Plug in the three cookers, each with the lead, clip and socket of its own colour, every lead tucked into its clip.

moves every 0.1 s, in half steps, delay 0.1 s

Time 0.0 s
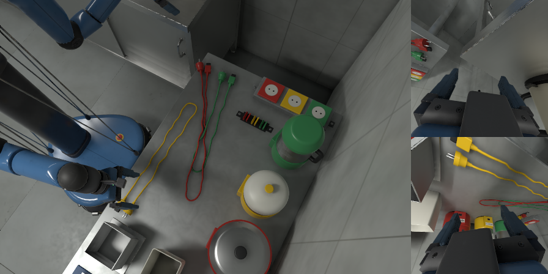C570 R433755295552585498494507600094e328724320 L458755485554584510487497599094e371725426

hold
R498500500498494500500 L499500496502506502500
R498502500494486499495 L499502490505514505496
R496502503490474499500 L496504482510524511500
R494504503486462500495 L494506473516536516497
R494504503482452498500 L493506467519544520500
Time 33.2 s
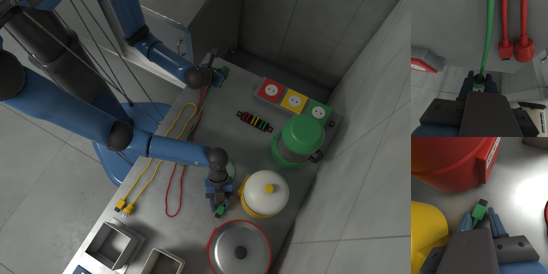C570 R501791286505583444400499491040e421731335 L505778416540576551421500561027e424746441

R498462514 L496486501498514500500
R498440525 L481478509498522500500
R497426531500498500500 L457470524498530500500
R499432541500488500500 L435468536500536500500
R501454551502474502500 L420468544502536498500
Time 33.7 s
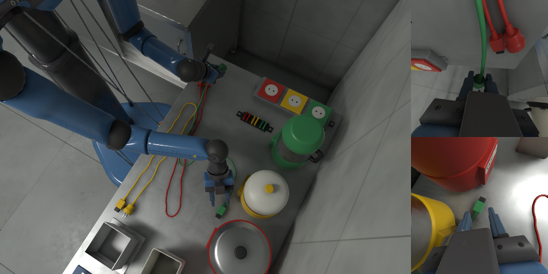C570 R501779290505583444401499490040e419733337 L500774418547577543432501573027e416744448

R502476560504458501500 L415470547502534498500
R502488571505448503500 L415474549502530500500
R503494577505442503497 L428478543502526502500
R505496578505440503500 L447484532500520502500
R504496581505440503500 L467492520500512500500
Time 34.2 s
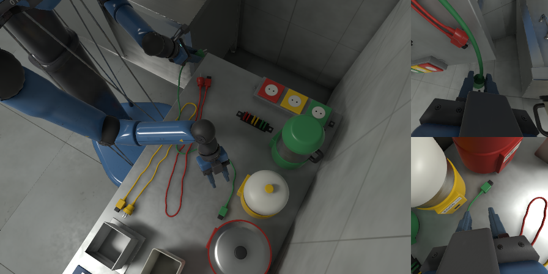C570 R501772308524585453413498451040e409738342 L478766431559576528457500590027e397731479

R502496581504440501500 L487498508
R502496581506440501500
R500496581506440501500
R498496584504440501500
R496496584504440501500
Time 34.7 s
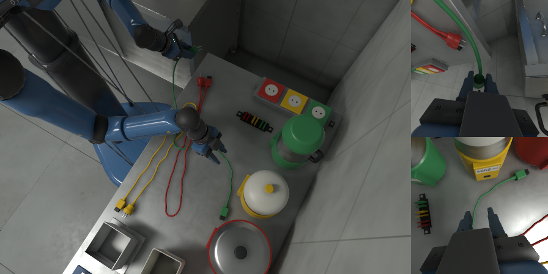C570 R501771331543587477453500412037e399742345 L474765433560576524462500593027e397726487

R495498586504440501497
R494498584504440499500
R492500583504440499500
R490502583506440499500
R488502583506440499500
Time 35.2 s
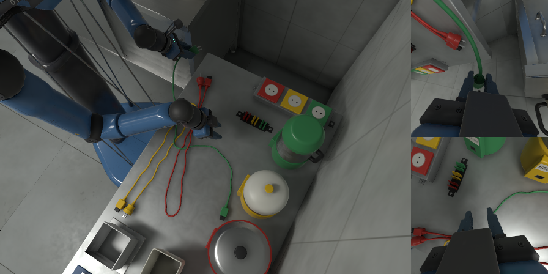C570 R500770354548588507509503400034e395743346 L474765433560576524462500593027e397726487

R486504582504440497500
R486506584504440497500
R486508582504440497500
R485510580505440495500
R483512578505440495500
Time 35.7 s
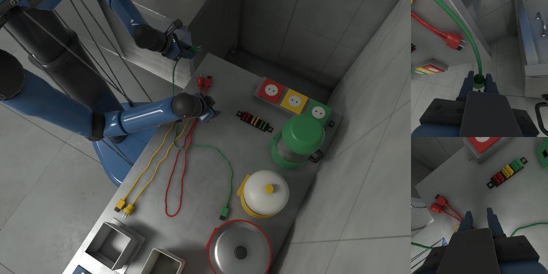C570 R496772377537586535562506421034e397742348 L474765433560576525462500593027e397726487

R481516576503440495500
R480518574503440495500
R481518568503444493500
R484520560503450493500
R486518547501460496500
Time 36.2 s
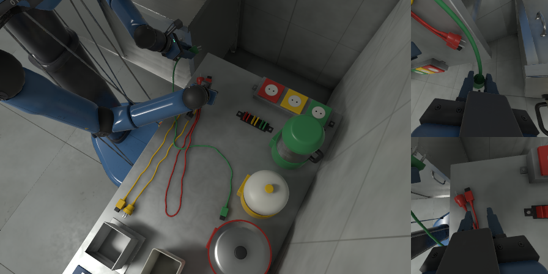C570 R491776397516583553594503467034e404740351 L474765433560576525462500593027e397726487

R489512532501472496500
R493506517502484498500
R497502507
hold
hold
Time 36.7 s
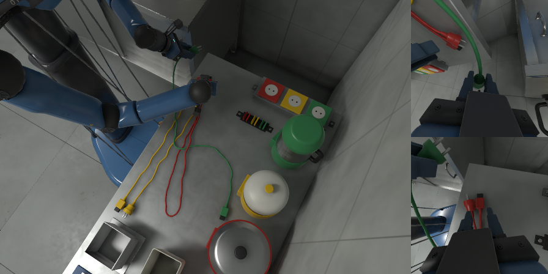C570 R488779405505582557599501490034e408738353 L474765433560576524462500593027e397726487

R504512497498508498500
R508524497498514498500
R508530497500516498500
R506532497500516498500
R504534499498510498500
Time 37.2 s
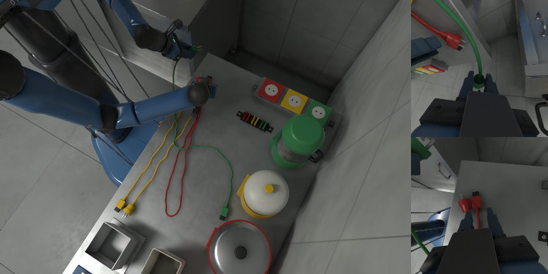C570 R490785405512582555598500480034e406739353 L474765433560576524462500593027e397726487

R500530502
R490518504
R483508505
R479504506
R479502506
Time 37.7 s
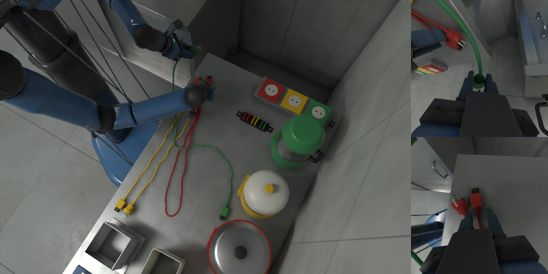C570 R488790405514583554597499477034e403740353 L474765433560576524462500593027e397726487

R487502504
hold
hold
hold
R498502500
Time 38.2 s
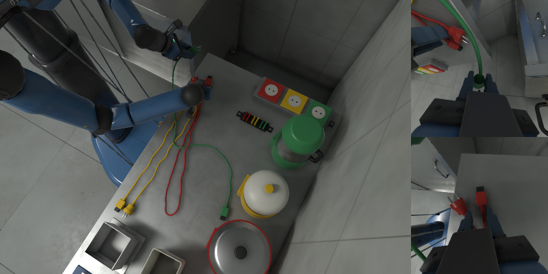C570 R485790406514583554597499477034e400741353 L474765433560576525462500593027e397726487

hold
hold
hold
R500502502
R509502505499506496500
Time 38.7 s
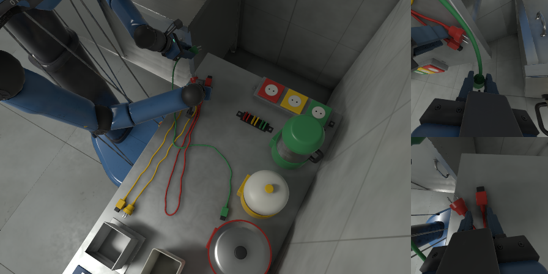C570 R485790406514583554597499477034e400741353 L474765433560576525462500593027e397726487

R516500509497510494500
R514502522
R512504532500502498500
R512506532500502498500
R509506529
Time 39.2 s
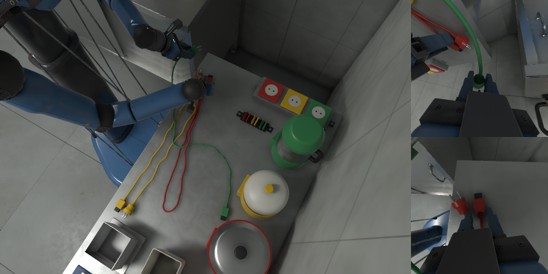C570 R489790411518583553596496473034e402740355 L474765433560576525462500593027e397726487

R503506520
hold
hold
R500504502500500500476
hold
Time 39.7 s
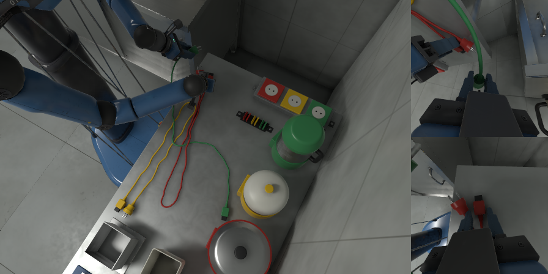C570 R489790414519583553596496472034e403739356 L474765433560576525462500593027e397726487

hold
hold
hold
hold
R502496500
R504482497
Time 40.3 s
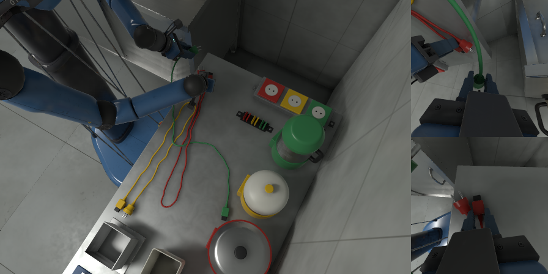C570 R489790414518583553596497472024e404739356 L474765433560576525462500593027e397726487

R505466493
R505454493
R505454493
R503460493
R501474496
